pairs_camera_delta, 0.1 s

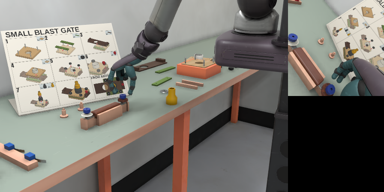R -73 -19 1201, 0 95 32, -96 -9 27, 38, tips 15 20 124, 24 73 125, 6 73 125, -10 40 66, -22 39 59. Base. Camera 448, 0 -95 -32

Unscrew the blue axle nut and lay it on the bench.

position x=+1 y=+3 z=+1 grip=-6 thumb thumb_x=+0 thumb_y=+6 thumb_z=+0 index index_x=+0 index_y=-4 index_z=+0 middle middle_x=+0 middle_y=-5 middle_z=+0 ring ring_x=+0 ring_y=+0 ring_z=+0 little little_x=+0 little_y=+0 little_z=+0 | base forward=+0 left=+0 turn_left=+0.0
